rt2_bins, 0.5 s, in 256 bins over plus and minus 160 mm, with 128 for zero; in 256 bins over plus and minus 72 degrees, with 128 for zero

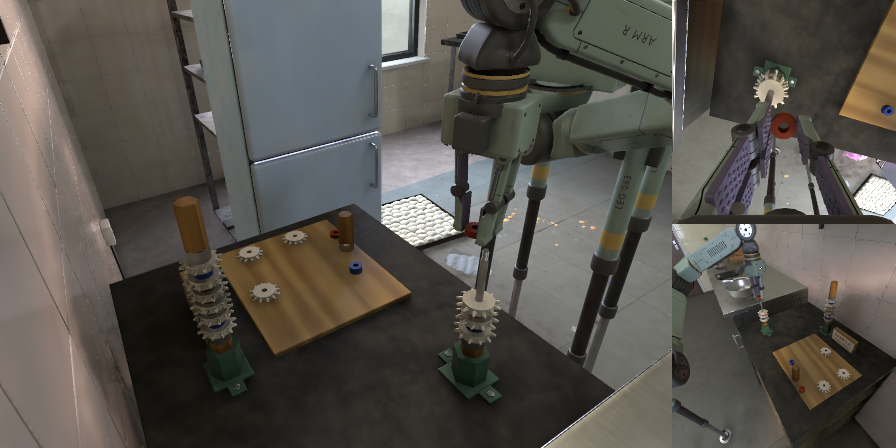R 679 118 252, 0 -1 -100, 6 -100 1, 23. Base. Camera 1101 343 525, -57 -64 -51, -73 69 -5

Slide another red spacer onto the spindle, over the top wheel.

0 131 140 126 128 128 128 218 128 128 128
